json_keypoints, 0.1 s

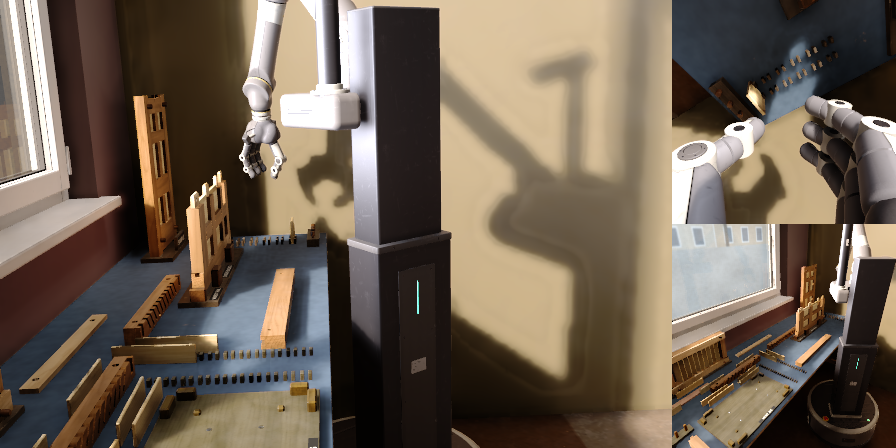R 607 -16 255, 22 -13 -97, 89 43 15, 42, tips 0 -34 176, 30 31 179, 0 32 178, -30 31 178. Base. Camera -1325 981 529, 82 -53 -21, -55 -83 -4
{"arm": {"points": [580.5, -0.4, 371.4, 579.7, -29.1, 250.8, 635.1, -2.0, 260.1], "thumb": [0.0, -34.1, 176.3], "index": [30.3, 31.0, 178.6], "middle": [0.0, 31.5, 178.3], "ring": [-30.3, 31.5, 178.2]}, "base": [0.0, 0.0, 0.000]}

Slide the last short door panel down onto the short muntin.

{"arm": {"points": [581.4, -12.3, 352.3, 571.2, -43.6, 232.8, 623.7, -10.1, 235.8], "thumb": [0.0, -33.6, 176.2], "index": [30.3, 31.1, 178.6], "middle": [0.0, 31.6, 178.2], "ring": [-30.3, 31.3, 178.1]}}
